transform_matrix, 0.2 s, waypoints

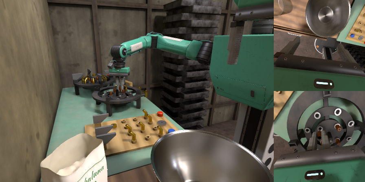R 564 -415 140, 0 0 -100, 81 -59 0, 13. L 507 277 378, 0 0 -100, 0 -100 0, 110. Base. Camera 828 445 420, -38 -87 -32, -92 40 0
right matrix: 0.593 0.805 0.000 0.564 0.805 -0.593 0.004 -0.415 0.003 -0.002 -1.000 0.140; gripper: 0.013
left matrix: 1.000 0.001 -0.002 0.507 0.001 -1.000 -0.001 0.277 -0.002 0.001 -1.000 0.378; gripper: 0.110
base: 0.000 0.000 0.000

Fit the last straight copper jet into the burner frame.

right matrix: 0.592 0.806 0.001 0.564 0.806 -0.592 -0.002 -0.421 -0.001 0.002 -1.000 0.124; gripper: 0.000
left matrix: 1.000 0.001 -0.002 0.507 0.001 -1.000 -0.001 0.277 -0.002 0.001 -1.000 0.377
